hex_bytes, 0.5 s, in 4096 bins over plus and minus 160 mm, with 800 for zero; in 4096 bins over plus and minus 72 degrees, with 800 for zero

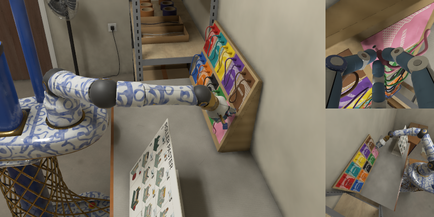R 251 779 1077, 50 69 52, -86 31 41, 9, tips 0 -14 147, 12 5 148, -10 3 148. Base. Camera 963, 0 57 82, 100 1 0

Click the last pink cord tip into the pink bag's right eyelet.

7DF7E985F800800800FFF800800800800800800800800800800800800
